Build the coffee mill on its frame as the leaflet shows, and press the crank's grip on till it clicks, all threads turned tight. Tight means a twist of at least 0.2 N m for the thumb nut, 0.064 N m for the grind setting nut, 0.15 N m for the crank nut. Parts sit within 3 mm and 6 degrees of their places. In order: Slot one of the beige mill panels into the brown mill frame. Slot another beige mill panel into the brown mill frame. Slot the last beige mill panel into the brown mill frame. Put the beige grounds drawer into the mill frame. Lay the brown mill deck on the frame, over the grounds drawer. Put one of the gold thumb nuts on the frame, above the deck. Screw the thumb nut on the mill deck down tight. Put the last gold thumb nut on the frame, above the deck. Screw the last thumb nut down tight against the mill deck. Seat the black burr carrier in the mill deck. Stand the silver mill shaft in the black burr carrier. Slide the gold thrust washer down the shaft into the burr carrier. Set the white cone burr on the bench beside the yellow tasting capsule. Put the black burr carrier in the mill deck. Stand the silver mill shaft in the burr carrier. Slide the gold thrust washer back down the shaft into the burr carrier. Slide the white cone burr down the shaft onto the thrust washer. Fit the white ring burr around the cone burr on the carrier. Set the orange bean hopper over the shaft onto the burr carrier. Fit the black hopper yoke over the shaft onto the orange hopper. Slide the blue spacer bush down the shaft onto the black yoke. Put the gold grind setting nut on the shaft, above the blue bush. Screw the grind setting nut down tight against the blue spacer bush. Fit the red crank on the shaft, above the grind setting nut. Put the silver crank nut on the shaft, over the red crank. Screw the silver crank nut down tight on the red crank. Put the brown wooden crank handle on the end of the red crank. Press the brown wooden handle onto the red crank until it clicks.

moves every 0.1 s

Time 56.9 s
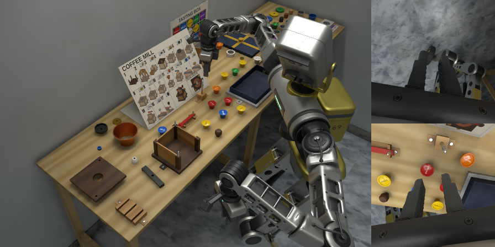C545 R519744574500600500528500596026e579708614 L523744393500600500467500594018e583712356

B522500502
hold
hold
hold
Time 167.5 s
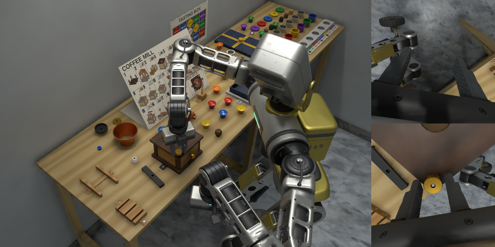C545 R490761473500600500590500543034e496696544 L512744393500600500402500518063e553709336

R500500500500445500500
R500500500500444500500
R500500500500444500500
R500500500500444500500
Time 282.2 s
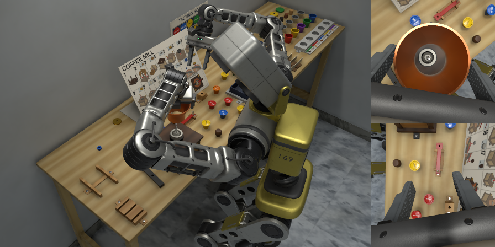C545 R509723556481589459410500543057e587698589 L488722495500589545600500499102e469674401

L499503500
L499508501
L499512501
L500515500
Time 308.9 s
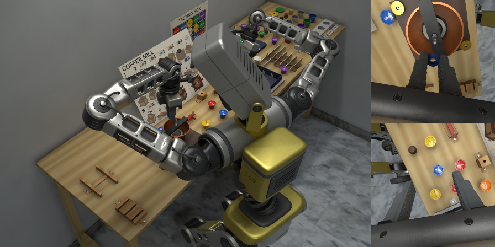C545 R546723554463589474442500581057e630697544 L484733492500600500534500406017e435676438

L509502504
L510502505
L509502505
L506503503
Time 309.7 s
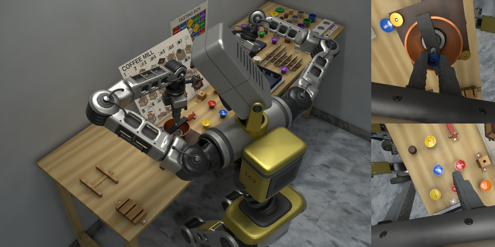C545 R546723554463589474442500581057e630697544 L488737494500600501534501406017e437676443

L501510499
L501513499
L500516500
L500514500
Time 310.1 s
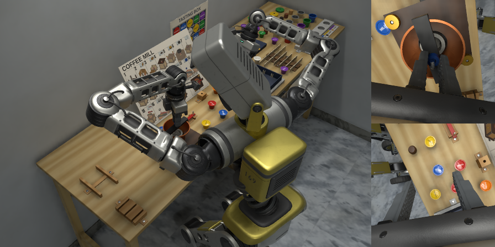C545 R546723554463589474442500581057e630697544 L488743494500600500534500406016e436678444

L500509500
L500504500
L500502500
hold
hold
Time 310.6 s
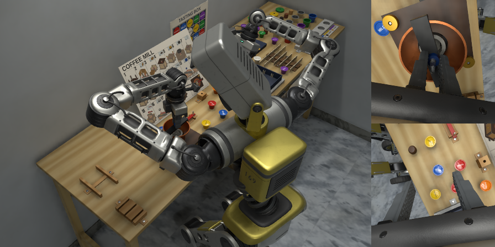C545 R546723554463589474442500581057e630697544 L488745494500600501534501406016e436679445

L500501500500500500510
hold
hold
hold
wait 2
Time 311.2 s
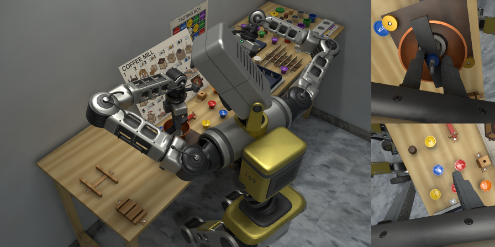C545 R546723554463589474442500581057e630697544 L488745494500600501534501406026e436679445

L500489500e502492497
L500478500
L500471500
L498471500
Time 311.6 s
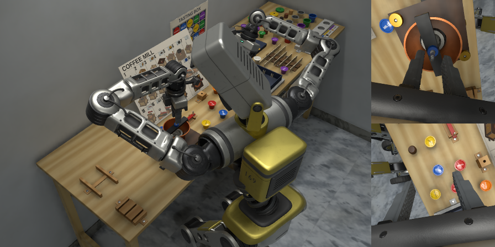C545 R546723554463589474442500581057e630697544 L488735494500600501533501406026e437676443

L493477503
L486487507
L476499513
L466509517499500500526
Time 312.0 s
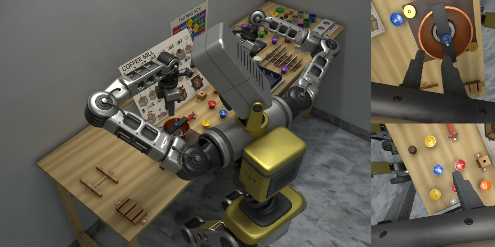C545 R546723554463589474442500581057e630697544 L480731498500600501533500406026e436675441

L457517521e493514498
L452523524501498499500e492516498
L452526525502490497500
L453527526504481494500
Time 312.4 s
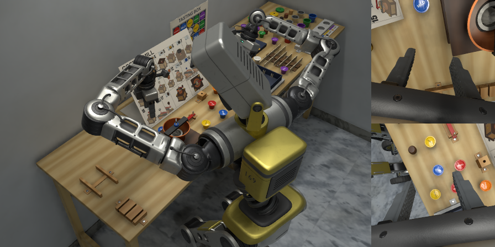C545 R546723554463589474442500581057e630697544 L460741509504600502543500410052e433683441

L454527526506473492500
L455527526507469491500
L458527526509467491500
L460527527511465492500
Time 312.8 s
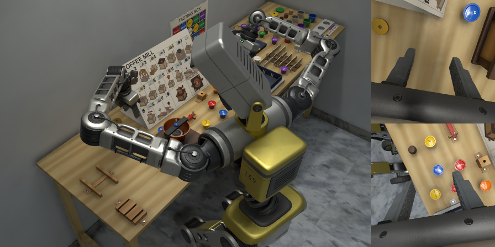C545 R546723554463589474442500581057e630697544 L441753521514598517579500438052e429693440

L461528528512465494500
L462530529513466495500e498516501
L464534530513468496500
L468535529511471498500
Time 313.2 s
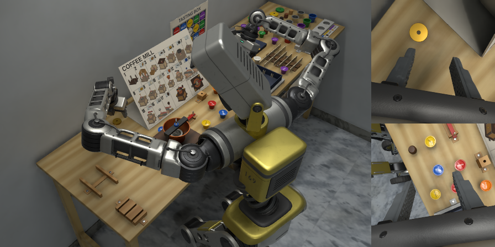C545 R546723554463589474442500581057e630697544 L425767533507592539599500483052e428701441

L479531523508479499500
L491522517506488500500
L497512509503494500500
hold
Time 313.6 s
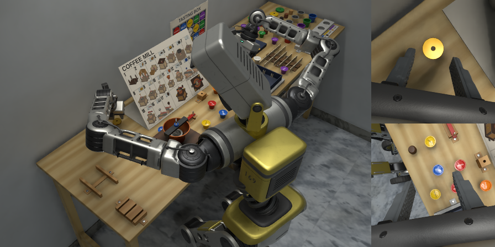C545 R546723554463589474442500581057e630697544 L421775539500589545600500499052e429707445

hold
hold
hold
L501507504
L501514508
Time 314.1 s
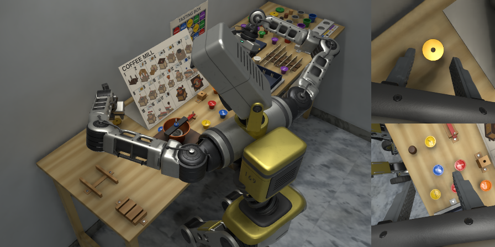C545 R546723554463589474442500581057e630697544 L421777540500589545600500499052e430707446

L501518510
L500518509
L500516508
L500511505
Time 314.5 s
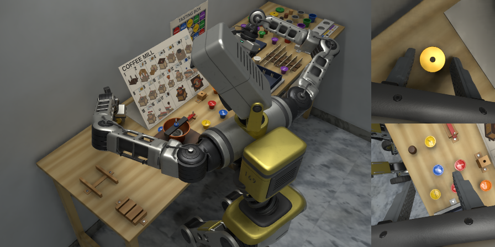C545 R546723554463589474442500581057e630697544 L421785544501589545600500499052e432712451

L501505503
L500501501
hold
L500500500501500500460
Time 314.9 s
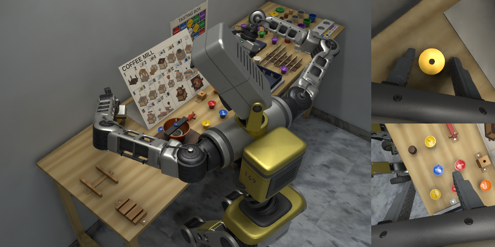C545 R546723554463589474442500581057e630697544 L421785544500589545600500499052e433713452

L500500500501500500460
L500500500500500500460
L500500500500500500490
L499500500500500500490
L499500500500500500490
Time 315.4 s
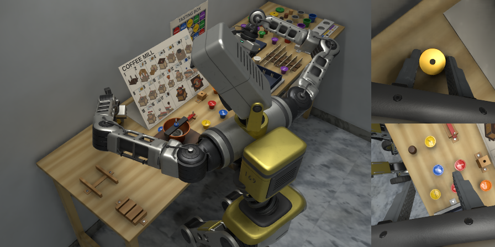C545 R546723554463589474442500581057e630697544 L421785544500589546600500499038e432713452

L500500500
hold
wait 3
L500490500500499500500
L501478499500498500500
